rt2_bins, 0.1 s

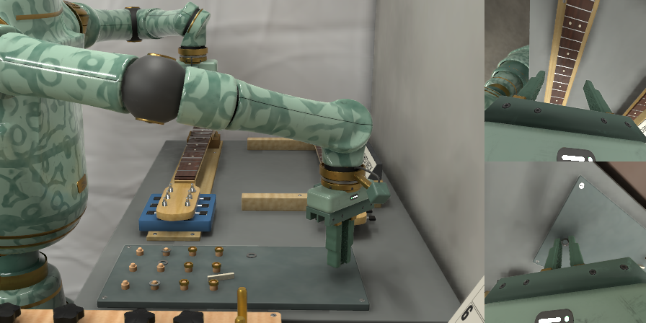R 626 -246 29, 0 0 -100, -72 -70 0, 15. L 344 313 140, 0 0 -100, 100 0 0, 75. Base. Camera 502 -1183 469, -3 96 -29, 100 3 -1

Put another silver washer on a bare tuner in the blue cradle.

0 116 140 132 128 128 128 255 128 128 128 128 128 128 81 128 128 128
